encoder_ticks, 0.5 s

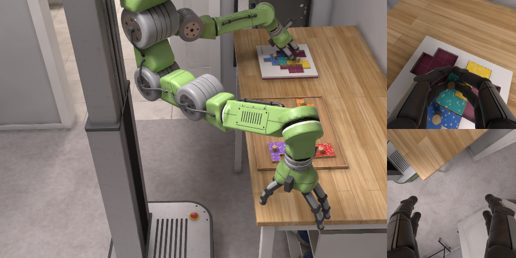R joints 46 3 81 26 56 -140 43, 426 -541 1068, 4 0 -100, 83 -56 3, 126, tips 18 -74 147, 18 74 147, -18 74 147, -18 -74 147. L joints 22 -27 80 40 16 -67 112, 573 400 945, 53 24 -81, 42 -91 0, 0, tips 18 8 146, 18 -5 146, -18 -13 146, -18 13 146. Torso joints 810. Base. Camera 231 -1286 1923, -4 78 -63, 100 1 -4
2570,2086,2968,2348,2685,455,2532,126,18,-74,147,18,74,147,-18,74,147,-18,-74,147,2296,1741,2955,2500,2234,1288,3318,0,18,8,146,18,-5,146,-18,-13,146,-18,13,146,810,0,0,2048

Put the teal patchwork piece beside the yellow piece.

2570,2086,2967,2348,2685,455,2533,126,18,-74,147,18,74,147,-18,74,147,-18,-74,147,2296,1742,2954,2499,2235,1288,3318,40,18,28,146,18,-29,147,-18,-27,147,-18,28,146,810,0,0,2048
